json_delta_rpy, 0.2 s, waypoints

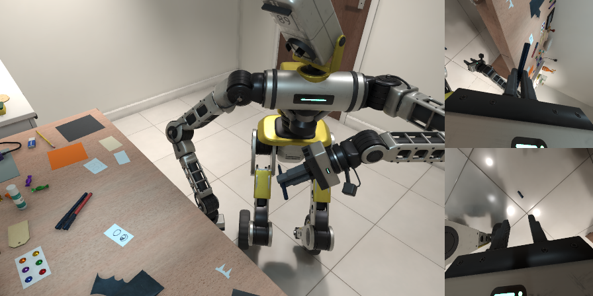R 201 -319 395, 0 0 -100, 21 -98 0, 38. L 386 -100 907, 8 -86 -50, 4 -50 87, 9. Camera 933 -199 1411, -80 -8 -60, -9 100 -1

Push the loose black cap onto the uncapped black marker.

{"right": {"position": {"x": -3.7, "y": -3.3, "z": -51.0}, "rotation": {"roll": 0.0, "pitch": 0.0, "yaw": 12.0}}, "left": {"position": {"x": 0.5, "y": -0.7, "z": -0.4}, "rotation": {"roll": 0.0, "pitch": 0.0, "yaw": -0.2}, "grip": 0.00}}
